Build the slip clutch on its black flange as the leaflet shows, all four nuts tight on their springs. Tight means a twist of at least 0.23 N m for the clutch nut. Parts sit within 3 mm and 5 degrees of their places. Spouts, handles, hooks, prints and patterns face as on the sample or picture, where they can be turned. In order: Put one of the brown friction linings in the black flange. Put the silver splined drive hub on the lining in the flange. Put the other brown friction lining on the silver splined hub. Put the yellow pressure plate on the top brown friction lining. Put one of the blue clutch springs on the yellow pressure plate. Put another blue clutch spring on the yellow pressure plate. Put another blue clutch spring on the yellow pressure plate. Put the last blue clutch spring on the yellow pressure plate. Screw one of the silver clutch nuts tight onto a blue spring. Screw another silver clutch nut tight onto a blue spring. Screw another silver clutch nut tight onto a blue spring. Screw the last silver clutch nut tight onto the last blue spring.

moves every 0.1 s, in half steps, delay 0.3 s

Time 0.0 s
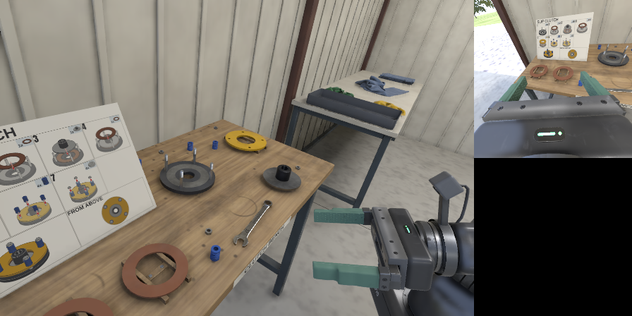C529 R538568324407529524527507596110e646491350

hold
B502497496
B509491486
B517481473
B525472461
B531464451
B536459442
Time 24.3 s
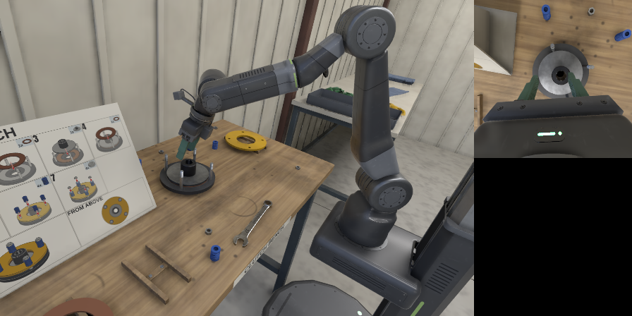C529 R474604435470595510534501594060e571503416

R467514377499480504500
R467514377497482504500
R469514377497482504500
R469514379499480504500
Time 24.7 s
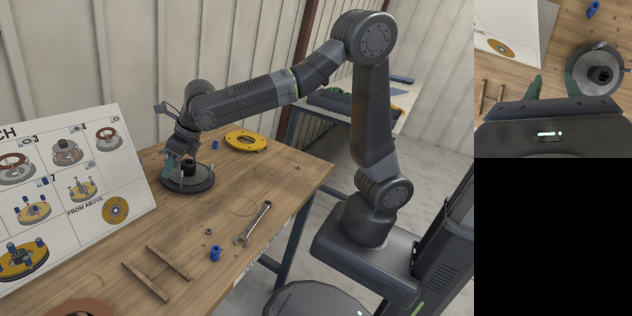C529 R467606409468594506520501598046e567505407

R469514379499480506500
R467514377499480506500
R467512377499482506500
R469512377499482506500
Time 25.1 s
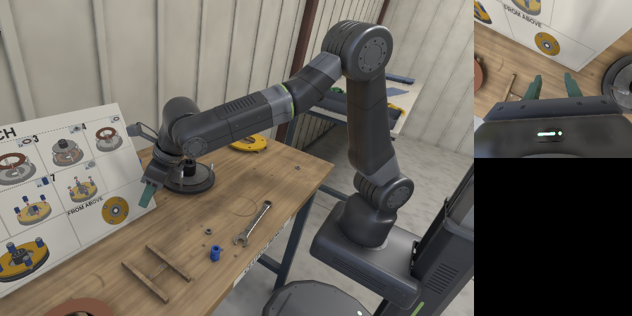C529 R460609386465594501508501600046e561511396

R469512379499482506500
R470512386501482506500
R473512394501482504500
R478510411499486504500
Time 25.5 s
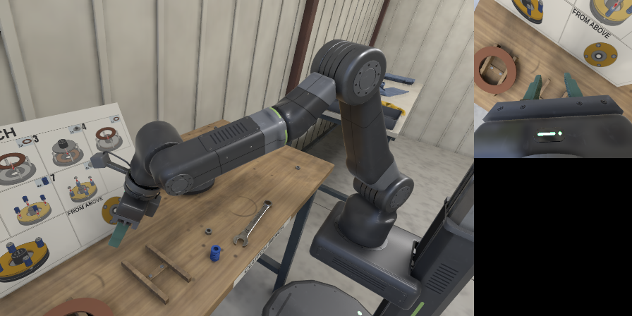C529 R452613355462592496492501600046e556519383

R483508430499490504500
R487504453499492504500
R494500473
R498498489
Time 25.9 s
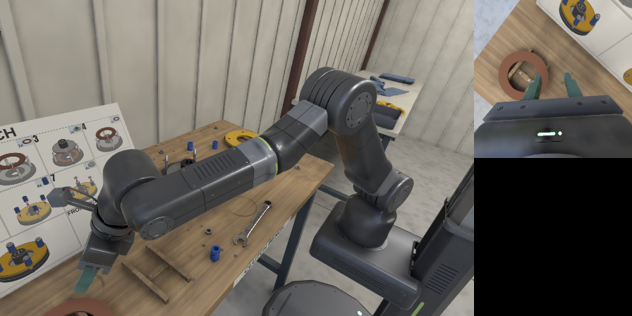C529 R446616333460591492480500598046e550530371

hold
hold
hold
hold
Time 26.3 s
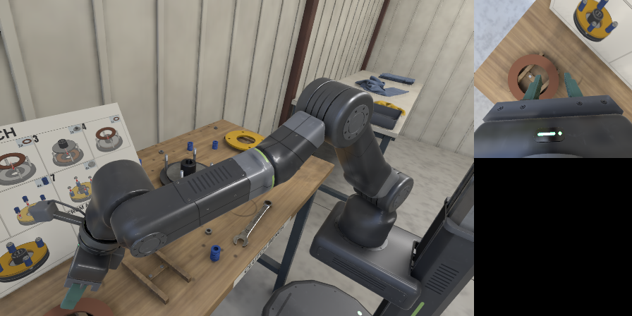C529 R444617327459591491478500598046e549534368

hold
R502498502
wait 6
R500508500
R500520500
R502528502
R502530502
R502526502
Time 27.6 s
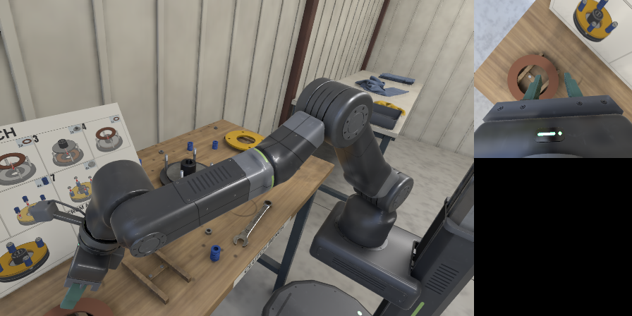C529 R444617327459591491478500598046e549535368

R502522500
R502514500
R502508500500500500460
R502504502500500500460
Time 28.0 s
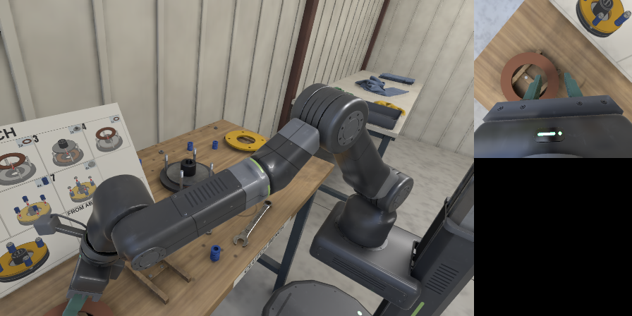C529 R444624327459591491478500598046e547537367

R502502502500500500460
R502500500500500500469
R502498500
hold
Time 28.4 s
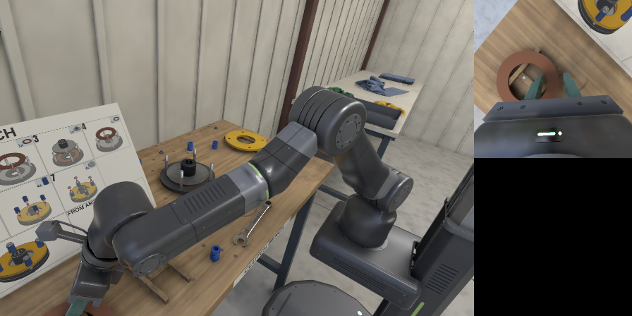C529 R444627327459591491478500598031e547538366

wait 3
R502486500
R505472505
R513464520498502500500
R523466542498508500500
R539470573500514498500
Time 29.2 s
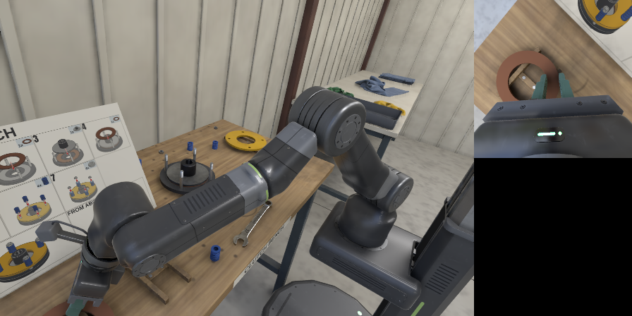C529 R444626327459591491478500598024e547538366

R551476596500518498500
R557478607500520498500
R561480611501520496500
R559480611501520496500
